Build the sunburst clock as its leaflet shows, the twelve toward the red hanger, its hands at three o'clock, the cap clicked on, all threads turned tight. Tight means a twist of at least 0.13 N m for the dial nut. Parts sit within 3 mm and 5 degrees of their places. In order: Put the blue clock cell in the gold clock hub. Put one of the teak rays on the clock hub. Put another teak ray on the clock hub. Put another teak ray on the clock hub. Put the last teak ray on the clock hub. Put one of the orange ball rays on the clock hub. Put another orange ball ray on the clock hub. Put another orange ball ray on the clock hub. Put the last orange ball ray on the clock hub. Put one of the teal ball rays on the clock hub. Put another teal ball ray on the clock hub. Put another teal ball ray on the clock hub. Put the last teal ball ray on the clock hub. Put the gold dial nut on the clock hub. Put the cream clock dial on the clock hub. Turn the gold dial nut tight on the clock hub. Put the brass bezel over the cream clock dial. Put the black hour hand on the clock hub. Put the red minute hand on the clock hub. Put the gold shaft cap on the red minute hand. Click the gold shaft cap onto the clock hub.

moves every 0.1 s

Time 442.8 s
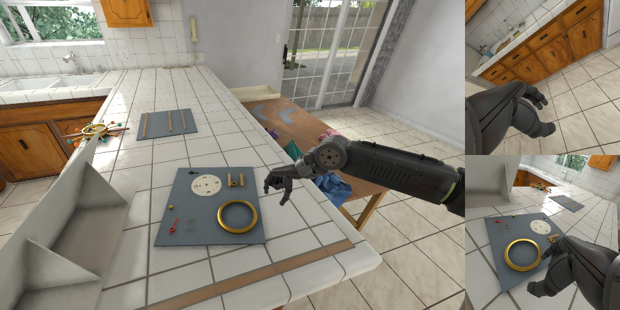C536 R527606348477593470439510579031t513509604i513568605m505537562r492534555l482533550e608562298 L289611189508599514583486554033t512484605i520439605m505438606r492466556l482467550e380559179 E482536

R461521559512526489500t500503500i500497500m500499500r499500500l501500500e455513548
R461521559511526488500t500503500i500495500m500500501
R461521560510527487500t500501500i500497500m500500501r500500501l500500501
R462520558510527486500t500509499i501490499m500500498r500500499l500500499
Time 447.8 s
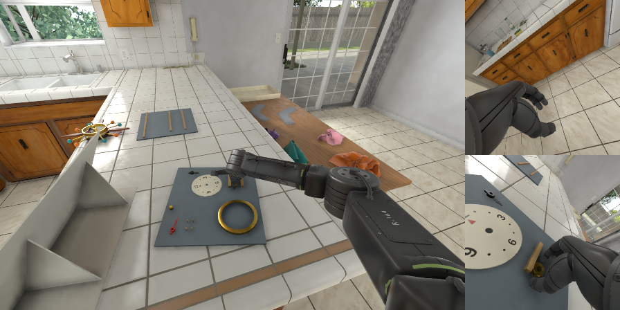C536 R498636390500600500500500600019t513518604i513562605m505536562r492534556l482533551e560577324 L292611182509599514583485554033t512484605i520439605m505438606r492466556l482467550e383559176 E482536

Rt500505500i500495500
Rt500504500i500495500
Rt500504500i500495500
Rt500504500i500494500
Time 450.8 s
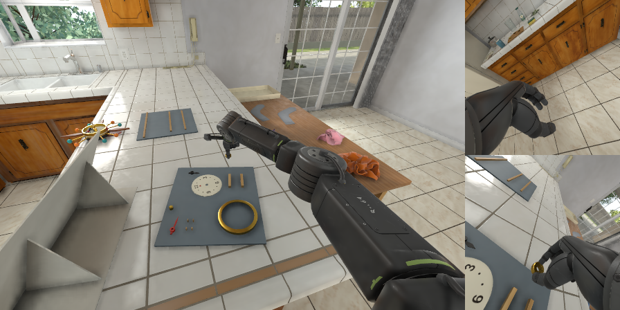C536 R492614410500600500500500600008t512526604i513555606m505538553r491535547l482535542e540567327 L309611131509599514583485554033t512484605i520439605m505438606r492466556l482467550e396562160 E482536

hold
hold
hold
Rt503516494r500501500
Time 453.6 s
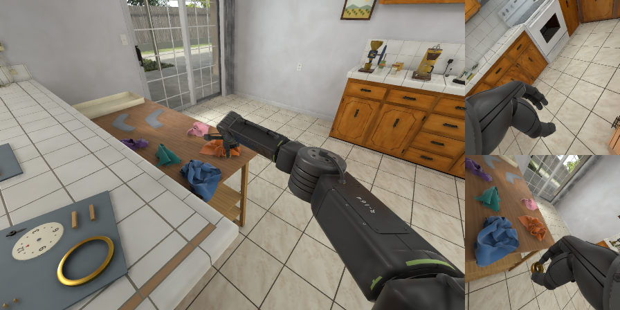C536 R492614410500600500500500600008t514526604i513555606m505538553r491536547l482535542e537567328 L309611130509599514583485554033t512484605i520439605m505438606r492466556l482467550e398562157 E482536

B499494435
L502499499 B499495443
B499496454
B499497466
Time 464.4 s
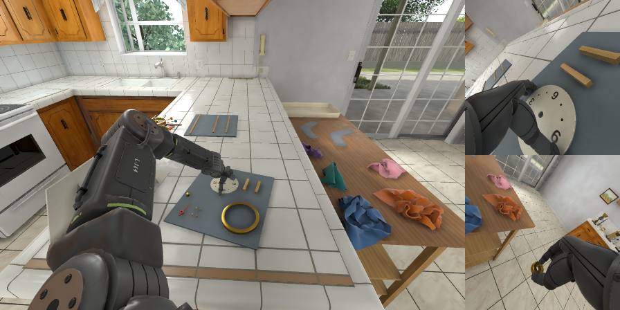C533 R658616310500600500591500542008t514526604i513555606m505538553r491536547l482535542e604568231 L488641410500600501469501405081t512529591i518392592m503391592r490391590l475396571e443549344 E548533

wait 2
Lm500501501
Lt500499500
hold
Lt500494504i500506504m500506504r500506504l501504505
Lt501490508m500510508r500510508
Li500506504m500506504r500505504l501504505
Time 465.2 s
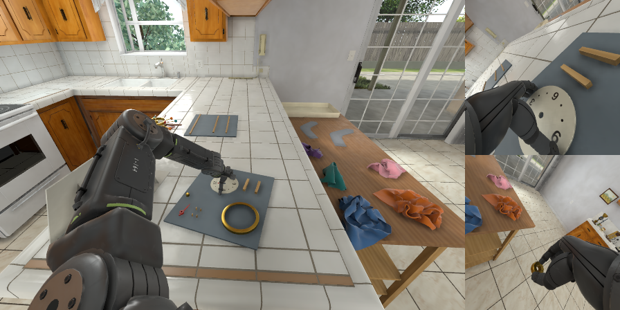C533 R658615310500600500591500542008t514526604i513555606m505538553r491536547l482535542e604568231 L488640411500600502469502405081t512526594i518397595m503392595r490397595l475400575e443549344 E548533

L499501498i500505504m501507505r500505503l501504504
L499502499i500504503m501509504r500503502l501504504
Lt501497502i500499500
L499501499
L499501499t500496502r500499499
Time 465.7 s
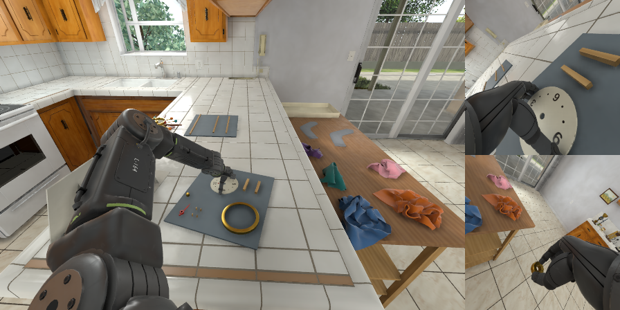C533 R658616310500600500591500542008t514526604i513555606m505538553r491536547l482535542e603568231 L488640411500600502469502405081t513525596i518397596m503395597r490400597l476404580e443549344 E548533

Lt500495503
Lt500497501i500505502m500505501r500502501l500503502
L499501498t500494502i500507503r500501501
L499500499t500493503m500506502l500500499
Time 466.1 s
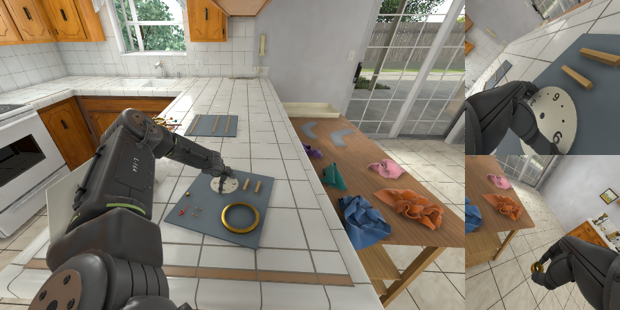C533 R658616310500600500591500542008t514526604i513555606m505538553r491536547l482535542e603568231 L488640411500600501469501405081t513523596i518400597m503397597r490400597l477407582e442548344 E548533

Li500505503r500502501l500501501
Lm500504502r500503501
hold
hold
hold
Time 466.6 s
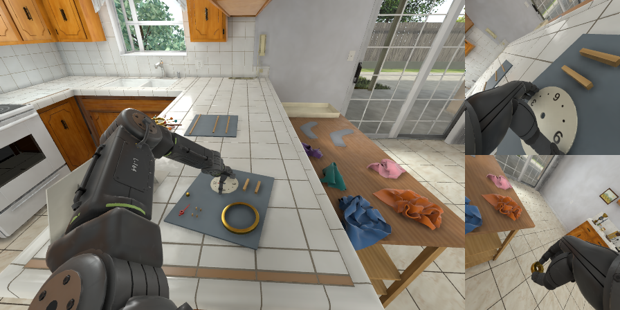C533 R658615310500600500591500542008t514526604i513555606m505538553r491536547l482535542e604568231 L488639411500600502469502405081t513522597i518400598m503398598r490401597l477407582e442548344 E548533

L500499499
L500496499
L500493499
L499491498t499495502m500501500
L499491498t500494502i500504502m500502501l500497497
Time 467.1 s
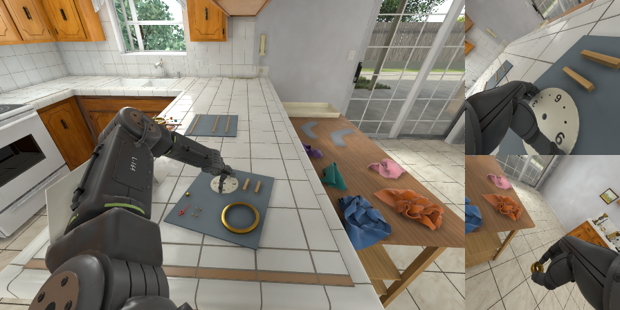C533 R658616310500600500591500542008t514526604i513555606m505538553r491536547l482535542e603568231 L488638410500600501469501405081t513519598i518404600m503400599r490402597l477407582e442547343 E548533

L500491498t500496502m500502501
L500493498m500503502
L500495498t500503499i500497499m500500501r500499500
hold
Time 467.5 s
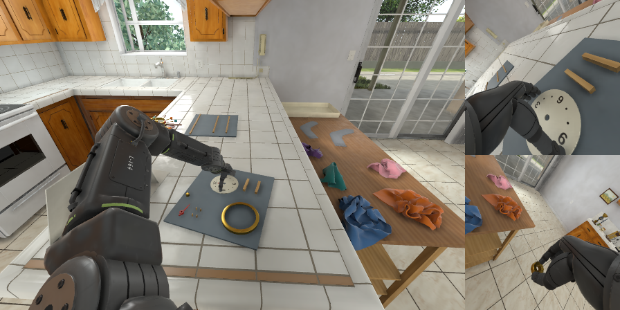C533 R658615310500600500591500542008t514526604i513555606m505538553r491536547l482535542e604568231 L488636410500600501469501405081t513516600i518405601m503403600r490402597l477405580e441546342 E548533

hold
Lt500501500i500502501m500501501r500501501l500502502
Lt500496503i500507504m500505503r500506503l500506505
hold
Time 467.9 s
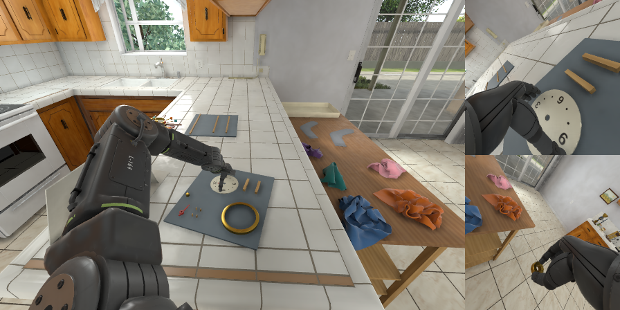C533 R658616310500600500591500542008t514526604i513555606m505538553r491536547l482535542e604568231 L488636410500600501469501405081t513518599i518405601m503403601r490403598l477406581e441546342 E548533

Lm500506503r500506503l500505504
Lt500496502m500504502
Lt500494502i500503501m500502501
Lt500498501i500501500
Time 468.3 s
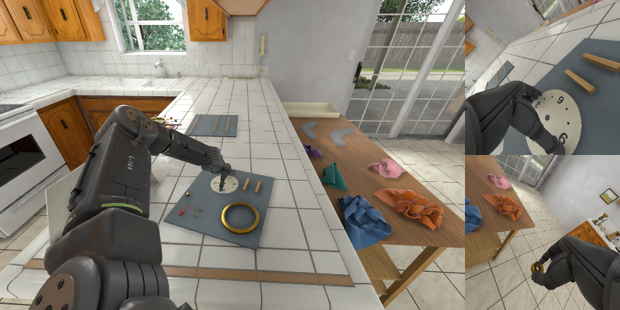C533 R658616310500600500591500542008t514526604i513555606m505538553r491536547l482535542e604568231 L488636410500600501469501405081t513511603i518411604m503409604r490409601l476411585e441546342 E548533

Lt500499500m500501500
Lt500501500
L500500498i500499500
L500501498
L500502498
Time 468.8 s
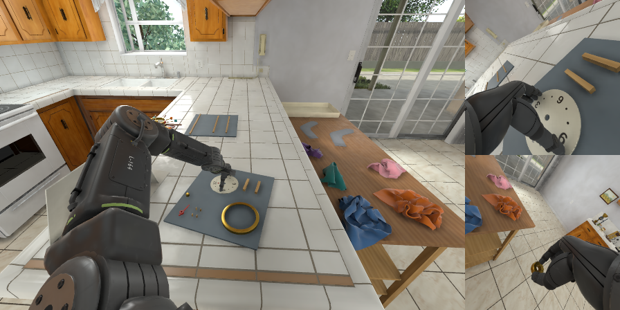C533 R658616310500600500591500542008t514526604i513555606m505538553r491536547l482535542e604568231 L488636410500600501469501405081t512512603i518410604m503410604r490409601l477411585e441546342 E548533

L500502498
L499502498
L499502498
L499503498
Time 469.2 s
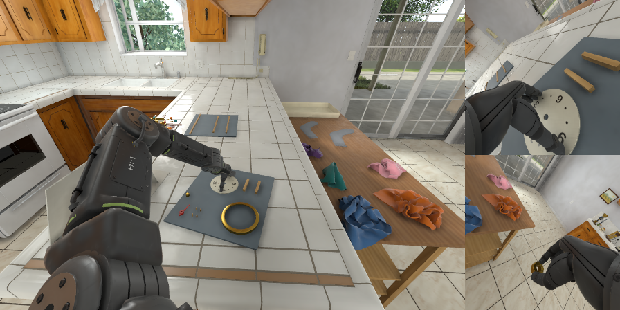C533 R658616310500600500591500542008t514526604i513555606m505538553r491536547l482535542e604568231 L488637410500600501469501405081t513512603i518410604m503409604r490409601l477411585e441547343 E548533

L500499498
Lm500500501
hold
hold
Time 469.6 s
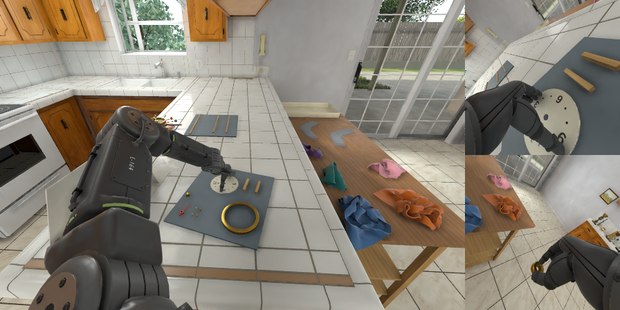C533 R658616310500600500591500542008t514526604i513555606m505538553r491536547l482535542e604568231 L488637410500600502469502405081t512512603i518410604m503410605r490409601l477411585e441547343 E548533

hold
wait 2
L495499499499500500500
L489500499
L483500499
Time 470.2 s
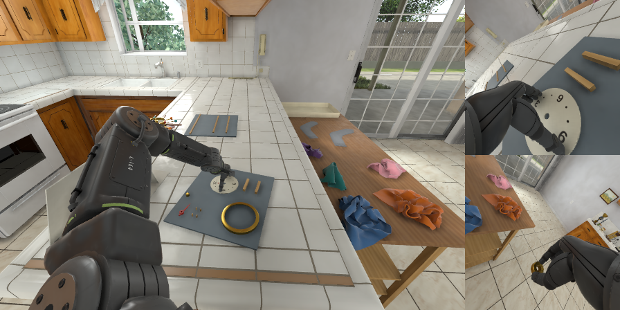C533 R658616310500600500591500542008t514526604i513555606m505538553r491536547l482535542e603568231 L487637410500600501469501405081t512512603i518410604m504408605r490409601l477411585e440547342 E548533

L481500498m500501500
L479500499499499500500
L479499499
L479499501
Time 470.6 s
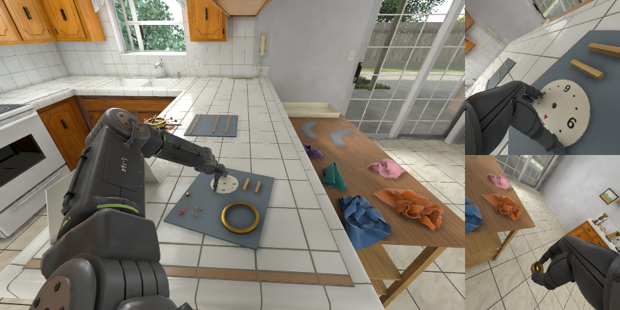C533 R658615310500600500591500542008t514526604i513555606m505538553r491536547l482535542e604568231 L481637411500600501469501405081t512512603i518410604m504408604r490409601l477411585e436547341 E548533

L479500502m499502501
L479500503
L479499503
L478499503
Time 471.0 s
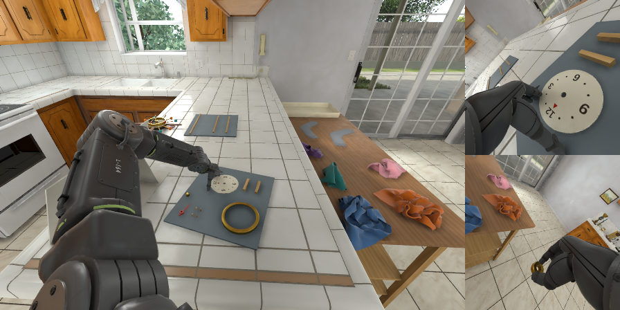C533 R658616310500600500591500542008t514526604i513555606m505538553r491536547l482535542e604568231 L474637412500600500469500405081t513512603i518410604m503410605r490409601l477411585e433548339 E548533

L478499504
L478499504m500499499
L478499504
Rt501516495i502485496 L478500504
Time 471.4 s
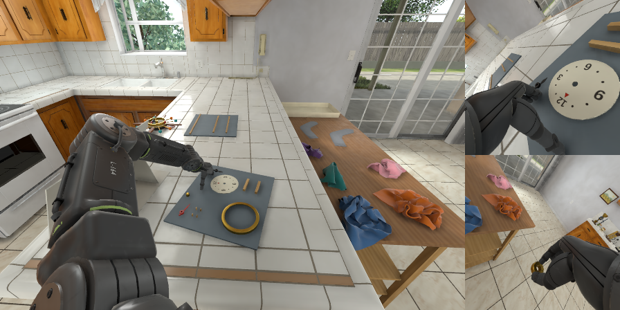C533 R658616310500600500591500542008t514526604i513555606m505538553r491536547l482535542e604568231 L467637414501600500470500405081t513512603i518410604m503409605r490409601l477411585e430549338 E548533

L480500503
L484500502
hold
Ri501483495
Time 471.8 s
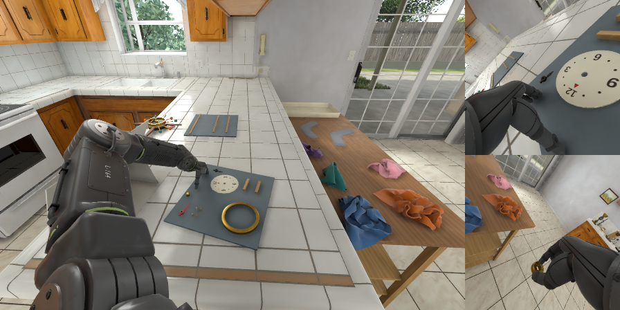C533 R658615310500600500591500542008t514527604i514556606m505538553r491536547l482535542e604568231 L462638415501600500469500405081t512512603i518410604m504408604r490409601l477411585e427552337 E548533

L498500498m499501501
hold
Lm498502501
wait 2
L504492497
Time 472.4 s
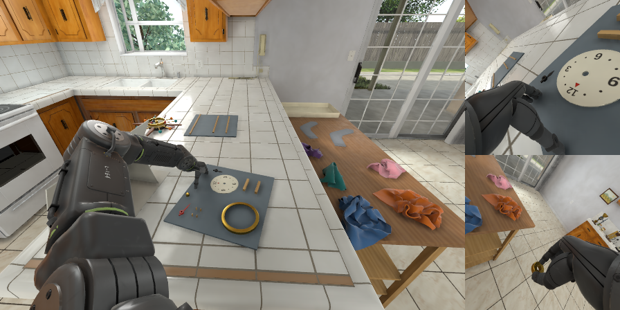C533 R658616310500600500591500542008t514526604i512556606m505538553r491536547l482535542e603568231 L461638415501600501469501405081t513512603i518410604m504409605r490409601l477411585e427552337 E548533

L511484495500500500500
L528483492
L543487488
L554493485m501499500
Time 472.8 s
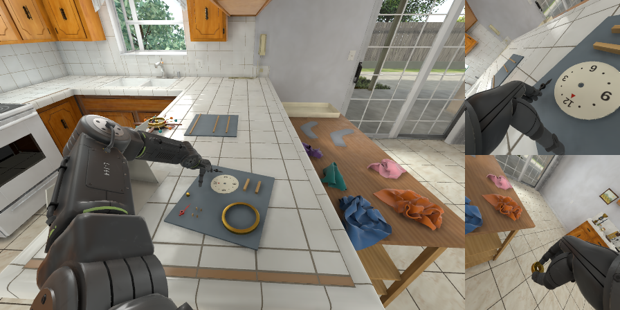C533 R659615309500600500591500542008t514526604i512556606m505538553r491536547l482535542e604568231 L469634414500600501469501405081t513512603i518410604m502410605r490409601l476411585e429548337 E548533

L560497484
L561498484500500500500
L559499484
L552502486
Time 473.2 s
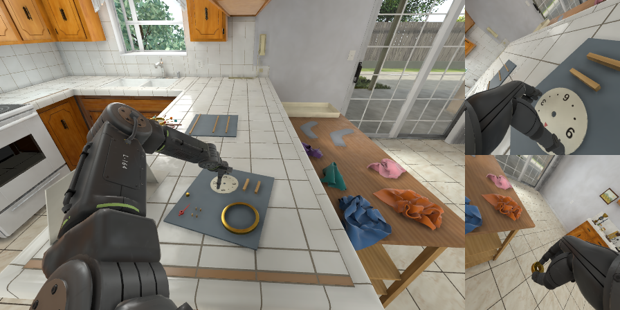C533 R658616310500600500591500542008t514526604i512556606m505538553r491536547l482535542e603568231 L487633410500600501470500405081t512512603i518410604m503409605r490409601l476411585e439544342 E548533

L542507488
L527511492
L514513495
L505509497
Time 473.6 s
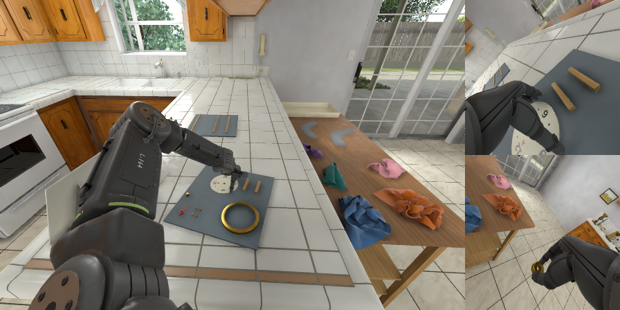C533 R658616310500600500591500542008t514526604i512556606m505538553r491536547l482535542e603568231 L498636407500600501469500405081t512512603i518410604m503409605r490409601l476411585e448545344 E548533

hold
hold
hold
hold
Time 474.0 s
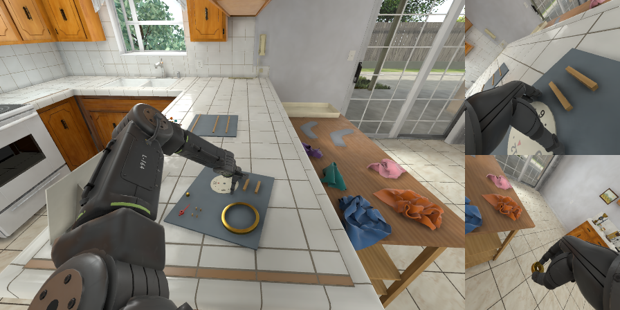C533 R658615310500600500591500542008t514526604i512556606m505538553r491536547l482535542e604568231 L499637407500600501469501405081t512512603i518410604m503409605r490409601l476411585e448546345 E548533

Lm500501500
L498500499
L495501500
Rt500515495i503483495 L491501500
L486500500
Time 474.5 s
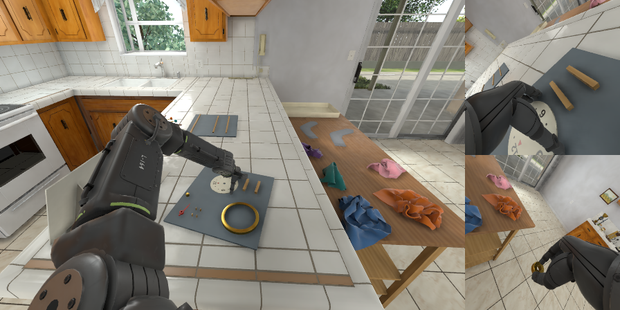C533 R658616310500600500591500542008t513526604i512556606m505538553r491536547l482535542e603568231 L498638408500600501469501405081t513512603i518410604m504409604r490409601l476411585e447546345 E548533

L483500500500500500500
L481500499m499502500
L480501499
L479500499m498503501
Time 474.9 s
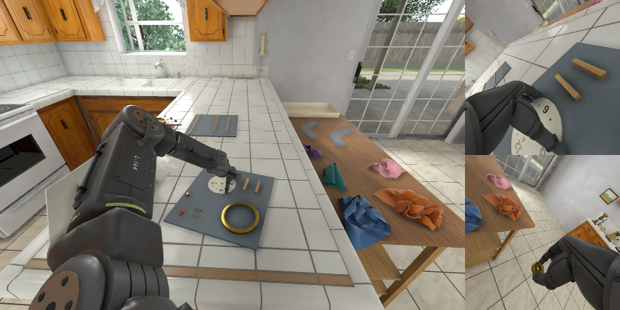C533 R658616310500600500591500542008t512527604i513556606m505538553r491536547l482535542e603568231 L493638408501600501469501405081t513512603i518410604m504408604r490409601l476411585e443547343 E548533

L478500499
L478500500
L477501502t499499500m499503501
L477501503m499504501
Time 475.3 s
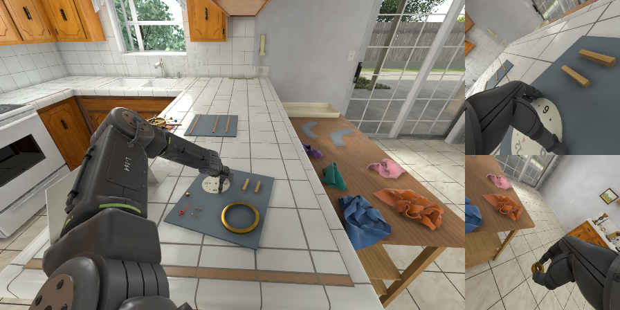C533 R658616310500600500591500542008t512527604i513556606m505538553r491536547l482535542e603568231 L486638408501600501469502405081t513512603i518410604m504408604r490409601l476411585e438547342 E548533

L475501504t499498500
L475500505
L474501506t499498501m498504501
Rt503515495 L475501506m498505501
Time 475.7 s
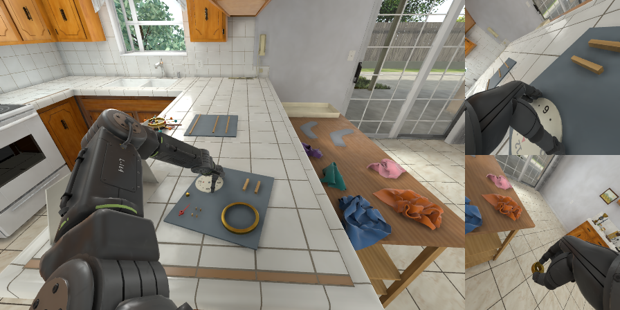C533 R658616310500600500591500542008t512527604i513556606m505538553r491536547l482535542e603568231 L479638410501600501469502405081t513512602i518410604m504408604r490409601l476411585e434548340 E548533

L475501506
L475500506
L475500506
L475501506t499497501m498504501
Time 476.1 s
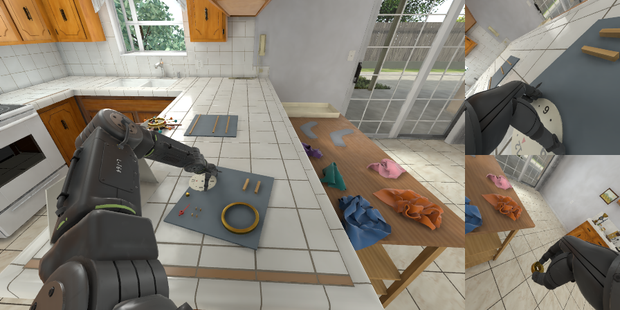C533 R658616310500600500591500542008t513526604i513556606m505538553r491536547l482535542e603568231 L471638413501600501469502405081t513513603i518410604m504409605r490409601l476411585e433547340 E548533

L477501505
L480500504
L483500503
L485501503
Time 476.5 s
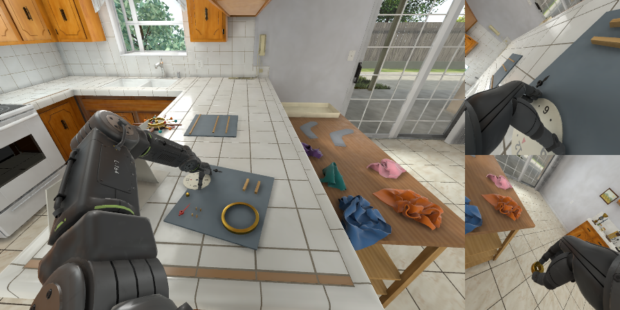C533 R658616310500600500591500542008t513526604i513556606m505538553r491536547l482535542e603568231 L465638415501600501469501405081t513512603i518410604m503409605r490409601l476411585e431548339 E548533

L486501503t499497501
L486500502
L488500501t498496501
hold
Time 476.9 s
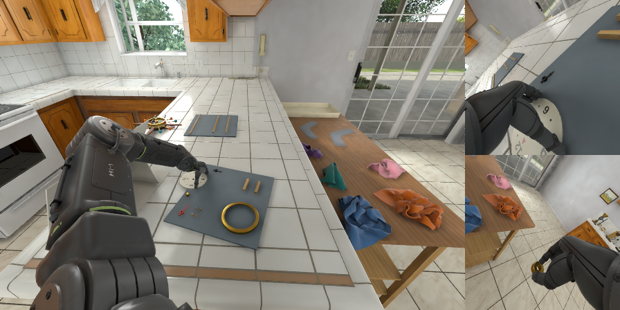C533 R658616310500600500591500542008t513526604i513556606m505538553r491536547l482535542e603568231 L461638416501600501469501405081t513512603i518410604m503409605r490409601l476411585e428551338 E548533

L495501499
L497500499
hold
hold
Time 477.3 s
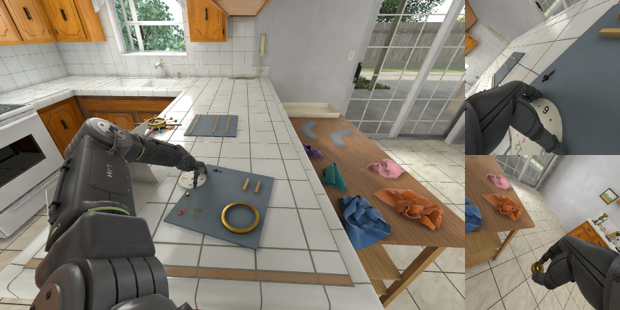C533 R658616310500600500591500542008t513526604i513556606m505538553r491536547l482535542e603568231 L460638416501600501469501405081t513512603i518410604m503410605r490409601l476411585e427551337 E548533

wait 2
L497501498
L495501499m500503502
L494501499t499496501
L493501500
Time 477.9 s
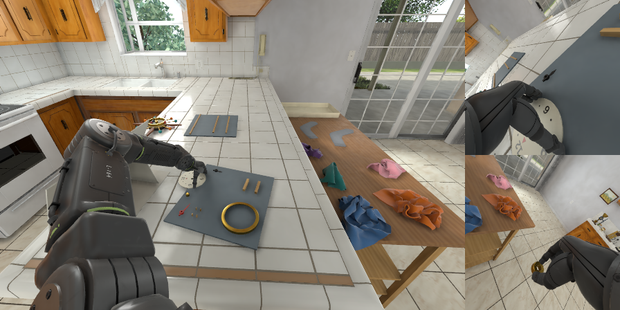C533 R658616310500600500591500542008t513526604i513556606m505538553r491536547l482535542e603568231 L459637416501600501469502405081t513512603i518410604m504409605r490409601l476411585e427552337 E548533

hold
L496501499m498504501
Lm497504500
hold
